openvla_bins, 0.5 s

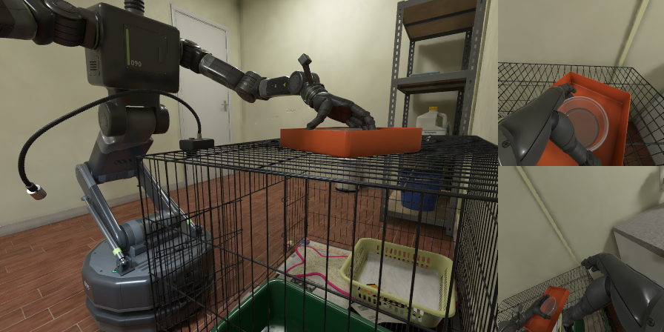R -178 -350 376, 84 37 40, 39 10 -91, 96, tips 15 -12 123, 21 106 124, 4 106 125, -13 107 122, -28 104 102. L 210 -76 558, -23 87 -43, -92 -5 39, 96, tips 15 25 116, 21 -123 112, 4 -118 118, -13 -119 114, -27 -113 96. Camera 761, -3 -98 -18

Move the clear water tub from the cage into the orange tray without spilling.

128 128 128 128 128 128 255 128 128 128 128 128 128 128 128 128 128 128 128 128 128 128 118 70 127 128 128 128 255 128 128 128 128 130 130 128 128 128 128 128 128 128 129 129
